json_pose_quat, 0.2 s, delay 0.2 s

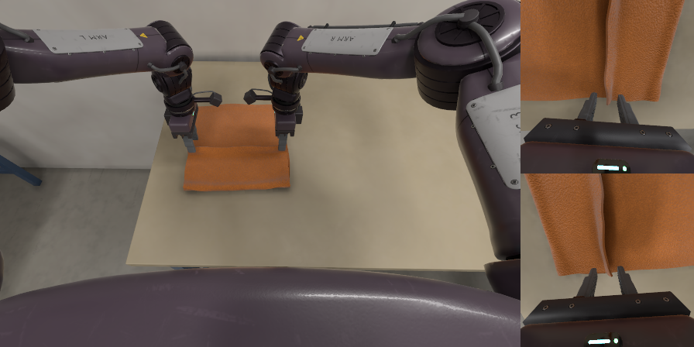R 558 -60 257, -10 0 -99, 99 0 -10, 37. L 552 193 257, -10 0 -99, -99 1 10, 37. Base. Head 0 60. Camera 124 1 830, 49 0 -87, 0 -100 0
{"right": {"position": [0.558, -0.060, 0.257], "rotation": [0.036, -0.707, -0.706, 0.037], "gripper": 0.037}, "left": {"position": [0.552, 0.193, 0.257], "rotation": [0.036, 0.704, -0.708, -0.038], "gripper": 0.037}, "base": [0.000, 0.000, 0.000], "head": [0.000, 1.049]}

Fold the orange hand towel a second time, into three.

{"right": {"position": [0.578, -0.056, 0.288], "rotation": [0.002, -0.708, -0.707, 0.004], "gripper": 0.042}, "left": {"position": [0.571, 0.198, 0.288], "rotation": [0.003, 0.705, -0.709, -0.004], "gripper": 0.042}, "head": [-0.002, 1.050]}
